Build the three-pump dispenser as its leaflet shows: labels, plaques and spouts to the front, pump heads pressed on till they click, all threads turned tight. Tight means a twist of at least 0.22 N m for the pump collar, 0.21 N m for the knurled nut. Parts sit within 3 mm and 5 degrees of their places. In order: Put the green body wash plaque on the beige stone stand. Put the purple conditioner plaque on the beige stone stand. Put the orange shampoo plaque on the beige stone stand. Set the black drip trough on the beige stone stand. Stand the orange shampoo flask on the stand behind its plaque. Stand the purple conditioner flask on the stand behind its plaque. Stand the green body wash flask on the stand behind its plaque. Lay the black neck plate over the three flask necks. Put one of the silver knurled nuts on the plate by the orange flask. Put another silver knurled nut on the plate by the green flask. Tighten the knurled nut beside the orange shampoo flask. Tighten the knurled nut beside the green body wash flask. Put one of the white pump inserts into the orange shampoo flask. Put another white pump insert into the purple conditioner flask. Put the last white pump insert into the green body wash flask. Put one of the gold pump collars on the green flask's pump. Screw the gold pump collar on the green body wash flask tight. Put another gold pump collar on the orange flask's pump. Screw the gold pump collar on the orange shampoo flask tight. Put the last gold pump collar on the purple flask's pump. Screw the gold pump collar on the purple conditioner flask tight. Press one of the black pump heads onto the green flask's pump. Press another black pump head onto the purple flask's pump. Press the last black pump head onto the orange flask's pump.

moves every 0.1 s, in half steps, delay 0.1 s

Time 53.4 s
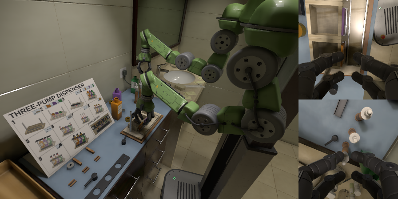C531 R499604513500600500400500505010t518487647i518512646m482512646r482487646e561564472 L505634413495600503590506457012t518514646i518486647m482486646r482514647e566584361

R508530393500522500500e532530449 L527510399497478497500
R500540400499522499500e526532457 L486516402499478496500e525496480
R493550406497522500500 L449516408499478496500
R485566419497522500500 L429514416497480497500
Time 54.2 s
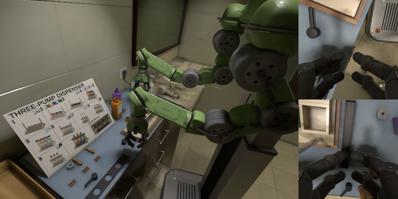C531 R496627475500600501407500538010t518487647i518512646m482512646r482487646e568584455 L494638375500600502599501487012t518514646i518486647m482486646r482514647e568584354

R491570487500514503500e502528496 L442506448499486501500
R499542496500508503500 L467502470499492501500
L491500490
hold
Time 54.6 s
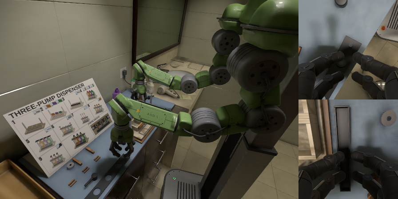C531 R493642471500600500412500547010t518487647i518512646m482512646r482487647e568591454 L481639364500600501600500497012t518514646i518486647m482486646r482514647e558584354

L501498501
hold
hold
R499500501
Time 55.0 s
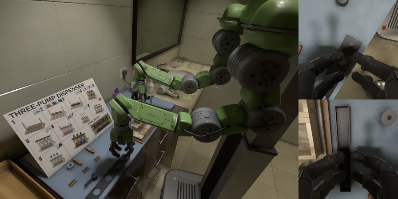C531 R493642471499600500412500547010t518487647i518512646m482512646r482487646e568591454 L481639364500600501600500497012t518514646i518486647m482486646r482514647e557584354

L501498501
R501498501
hold
hold
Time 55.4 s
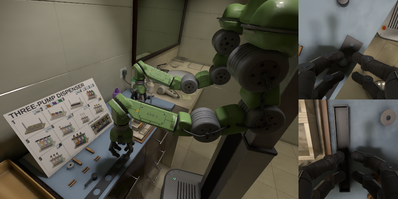C531 R493642471500600500412500547010t518487647i518512646m482512646r482487647e568591454 L481639364500600501600500497012t518514646i518486647m482486646r482514647e557584354

hold
R500526503500502500500
R498550504
R500552503500502500500
R501542501
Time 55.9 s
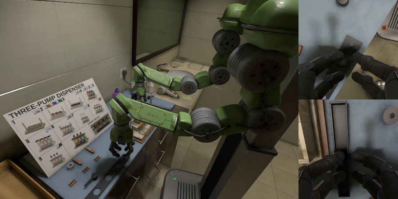C531 R493647472500600500412500548010t518487647i518512646m482512646r482487646e568593455 L481639364500600501600500497012t518514646i518486647m482486646r482514647e557584354

R503522500
R503506497
hold
hold
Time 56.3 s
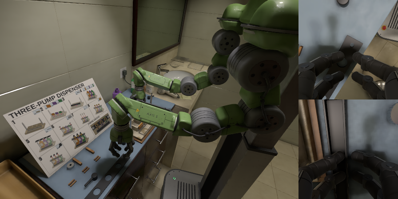C531 R492653472500600500413500548009t518487647i518512646m482512646r482488646e568595455 L481639364500600501600500497012t518514646i518486647m482486646r482514647e557584354

Rt500503500i500498500m500498500r500502500
Rt500505500i500495500m500496500r500504500
Rt500505500
Rt500505500i500495500m500496500r500504500
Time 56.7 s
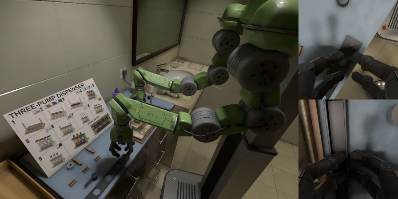C531 R493653472500600500412500548005t518489647i518511647m482511646r482490646e568595455 L481639364500600501600500497012t518514646i518486647m482486646r482514647e557584354

Rt500499500i500495500m500496500r500505500
Ri500499500m500495500r500499500
Rt500506497i500493497m500494497r500507497
R501502501t500516493i500481490m500482490r500519490
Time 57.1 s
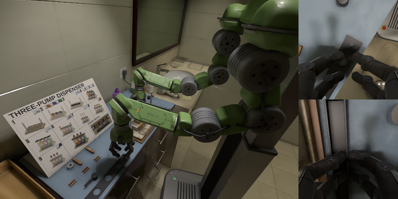C531 R493653472500600500413500548001t518490647i518507647m482507647r482491647e568595455 L481639364500600501600500497012t518514646i518486647m482486646r482514647e557584354

Rt500523488i500472482m500473482r500530482
Rt500523487i500470480m500471481r500531480
R501494501t500522488r500530482
R502470496
R505442485
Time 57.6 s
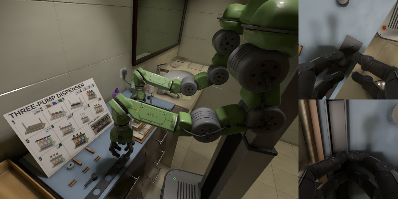C531 R493653472500600500412500548000t518493646i518506646m482506646r482493646e568595455 L481639364500600501600500497012t518514646i518486647m482486646r482514647e557584354

R510424461
R514420438 Le496512501
R516418429
R515422430499494499500
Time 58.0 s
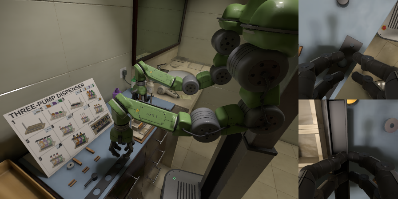C531 R494638464499600500413499548000t518493646i518506646m482506645r482493646e570591452 L481639364500600500600500497012t518514646i518486647m482486646r482514647e557585354

R513438443500468500500
R510456458501438501500
R511470471501418501500
R511476476501412501500
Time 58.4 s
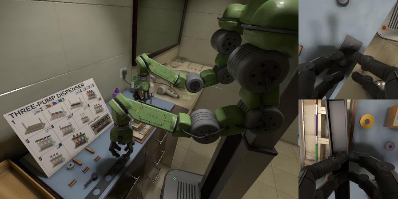C531 R497625452498600501404498526000t518493646i518506646m482506645r482493646e572585449 L481639364500600501600500497012t518514646i518486647m482486646r482514647e557585354

R514482477503410503500e519478494
R514484477504408504500
R515484475506410503500
R517486477507410502500
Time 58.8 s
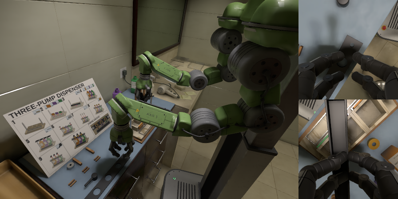C531 R499621447495600501408496460000t518493646i518506646m482506645r482493646e576581447 L481639364500600501600500497012t518514646i518486647m482486646r482514647e557584354

R518488475507410502500
R519492477507410502500e520502495
R519494477507410502500e519508497
R522494477508410500500e520506498
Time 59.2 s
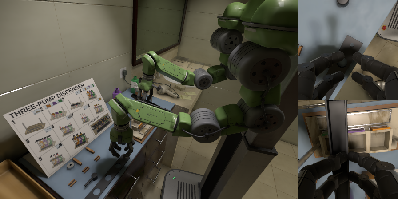C531 R503618441492600503454499411000t518493646i518506646m482506645r482493646e581579446 L481639364500600501600500497012t518514646i518486647m482486646r482514647e557585354

R522494477510410502500e521508497 Le499498501
R522498477510410502500e523504498
R524500478511410501500e523504498
R525500477511410501500e523504501
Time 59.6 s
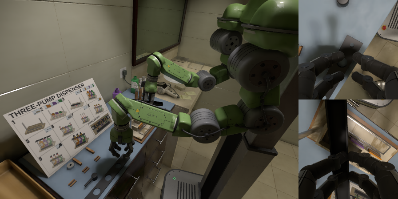C531 R506618437489599503511505401000t518493646i518506646m482506645r482493646e586580446 L481639364500600501600500497012t518514646i518486647m482486646r482514647e557585354

R524502478513410499500
R524504478514414501500
R531522469510434499500
R536544465506460500500
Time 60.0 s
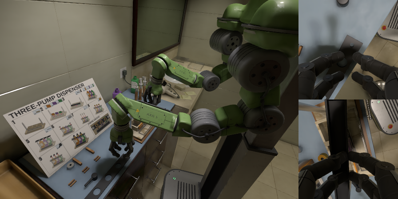C531 R512618432486599505576514436000t518493646i518506646m482506645r482493646e592580446 L481639364500600501600500497012t518514646i518486647m482486646r482514647e557585354

R527574476503482500500
R512592489500494500500
R503590497
R501576501
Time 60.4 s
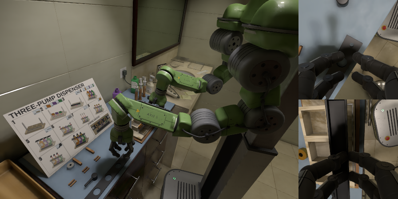C531 R517633426485599505587515453000t518493646i518506646m482506645r482493646e597587448 L481639364500600501600500497012t518514646i518486647m482486646r482514647e557585354

R503542500
R503512500
hold
hold
